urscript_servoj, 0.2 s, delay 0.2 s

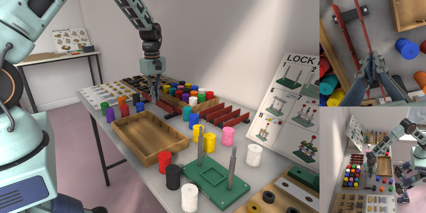R joints -29 44 3 89 -4 48 118, 506 286 835, 0 -1 -100, -99 -10 0, 2. Torso joints 312. Base. Camera 168 -449 1184, 39 81 -43, 89 -46 -5
servoj([-0.5065, 0.7608, 0.0579, 1.5467, -0.0661, 0.8363, 2.0591])
rq_move(252)
set_torso([0.312])
set_base([0.000, 0.000, 0.0000])

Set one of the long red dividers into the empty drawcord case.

servoj([-0.4478, 0.5692, 0.0537, 1.7352, -0.0511, 0.8412, 1.9937])
rq_move(255)
